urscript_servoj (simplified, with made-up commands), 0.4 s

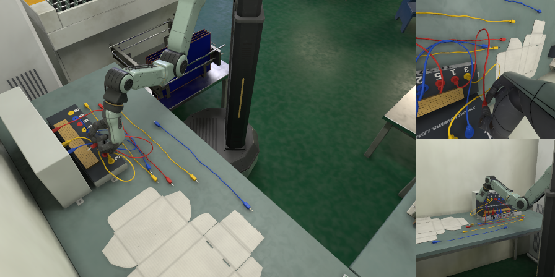R joints -64 34 86 -3 -84 -108, 444 624 928, 81 29 -50, -58 48 -66, 0, tips 22 43 128, 25 69 131, 8 54 76, -13 52 67. Torso joints 595. Base. Camera 28 1259 1761, 1 -63 -78, -100 -2 0
servoj([-1.1204, 0.5969, 1.5090, -0.0481, -1.4652, -1.8886])
rq_move(255)
set_thumb([0.022, 0.043, 0.128])
set_index([0.025, 0.069, 0.131])
set_middle([0.008, 0.054, 0.076])
set_ring([-0.013, 0.052, 0.067])
set_torso([0.595])
set_base([0.000, 0.000, 0.0000])

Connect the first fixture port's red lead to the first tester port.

servoj([-1.1355, 0.6838, 1.2853, -0.1606, -1.3214, -1.8163])
rq_move(254)
set_thumb([0.027, 0.070, 0.111])
set_index([0.031, 0.041, 0.109])
set_middle([0.008, 0.053, 0.076])
set_base([0.000, 0.000, 0.0002])
